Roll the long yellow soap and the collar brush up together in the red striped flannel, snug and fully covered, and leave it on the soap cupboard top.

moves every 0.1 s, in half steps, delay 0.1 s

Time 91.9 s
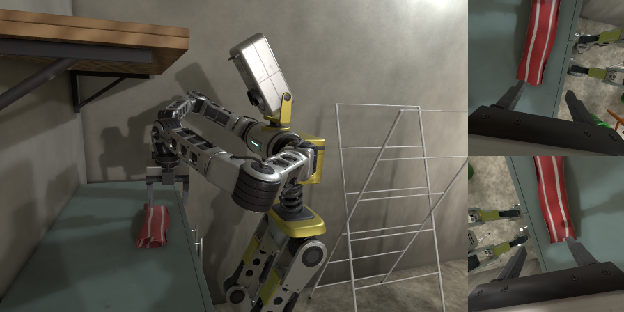C513 R446578488504599483403500477080e458512567 L458578434496599517597500523080e514543381

hold
hold
hold
hold
hold
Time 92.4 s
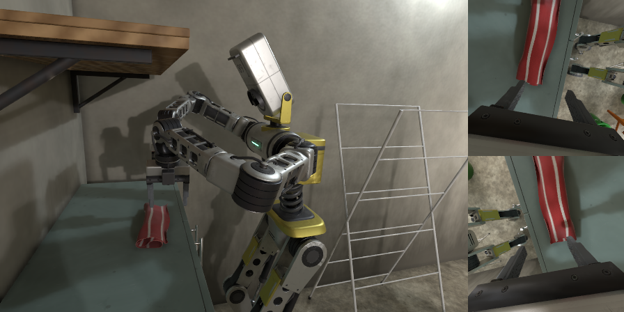C513 R446578488504599483403500477080e458513567 L458579434496599516597500523080e514543381

hold
hold
hold
hold
hold
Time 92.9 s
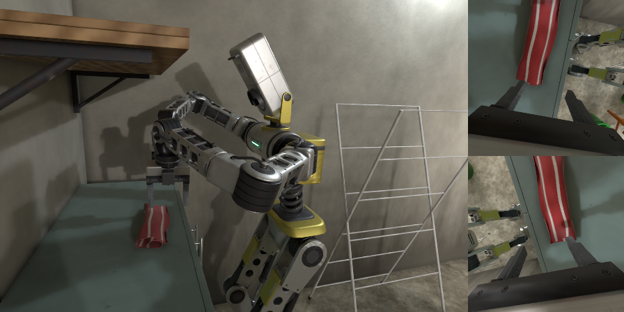C513 R446579488504599483403500477080e458513567 L458579434496599516597500523080e514543381

done
